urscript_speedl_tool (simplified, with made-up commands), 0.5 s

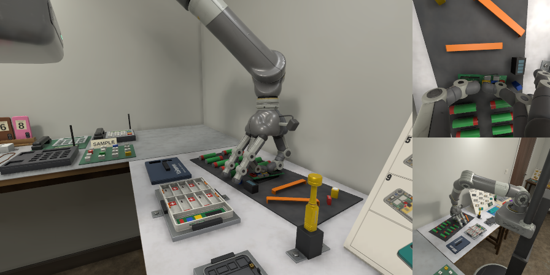R 163 245 576, -1 99 -11, -92 -5 -38, 1, tips 0 -14 157, 30 113 166, 0 10 159, -30 113 166. Camera 270, -1 24 97, 100 3 0

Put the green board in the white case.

speedl(in_tool([0.069, 0.146, -0.039, 0.02, 0.00, 0.00]), a=5)
rq_move(255)
set_thumb([0.000, -0.001, 0.000])
set_index([0.000, -0.006, 0.002])
set_middle([0.000, 0.002, 0.002])
set_ring([0.000, -0.006, 0.002])
